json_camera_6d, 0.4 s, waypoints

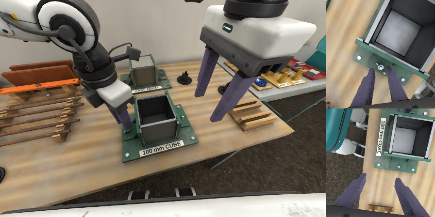R 107 -12 263, 0 64 77, -25 -74 62, 70. L -127 46 356, 0 64 77, 78 48 -41, 28. Base. Head -3 50. Camera 1177, 0 -64 -77
{"right": {"position": [0.107, -0.012, 0.263], "rotation": [-0.969, 0.190, -0.161, -0.249, -0.742, 0.623], "gripper": 0.070}, "left": {"position": [-0.127, 0.046, 0.356], "rotation": [0.632, -0.595, 0.497, 0.775, 0.482, -0.408], "gripper": 0.028}, "base": [0.000, 0.000, 0.000], "head": [-0.053, 0.871]}

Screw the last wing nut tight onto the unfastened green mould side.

{"right": {"position": [0.107, -0.012, 0.263], "rotation": [-0.969, 0.190, -0.160, -0.249, -0.742, 0.623], "gripper": 0.070}, "left": {"position": [-0.126, -0.024, 0.272], "rotation": [0.632, -0.593, 0.499, 0.775, 0.483, -0.408], "gripper": 0.028}, "base": [0.000, 0.000, 0.000], "head": [-0.053, 0.871]}
